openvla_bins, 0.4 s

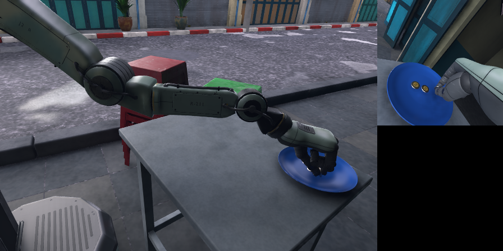R 338 117 605, 33 86 38, 91 -18 -38, 0, tips 20 53 148, 22 68 150, 8 54 76, -13 52 68. Camera 1124, 3 -87 -50

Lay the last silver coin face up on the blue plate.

128 132 130 128 128 128 0 129 128 127 128 128 128 128 128 128 128 128 128
